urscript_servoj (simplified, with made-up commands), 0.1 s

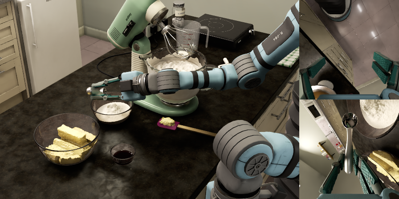R joints 20 24 74 -30 -40 -2, 564 -510 148, 73 -60 -32, 12 57 -81, 23. L joints 69 0 46 0 -115 0, 552 212 230, 0 0 -100, 0 100 0, 120. Torso joints 415. Camera 826 568 809, -31 -79 -53, -93 37 0
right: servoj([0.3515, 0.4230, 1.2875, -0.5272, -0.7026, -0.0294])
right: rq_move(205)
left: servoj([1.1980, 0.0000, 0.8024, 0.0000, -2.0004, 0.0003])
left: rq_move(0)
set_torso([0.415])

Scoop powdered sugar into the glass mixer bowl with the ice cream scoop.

right: servoj([0.3408, 0.4164, 1.2749, -0.5830, -0.6729, 0.0261])
right: rq_move(253)
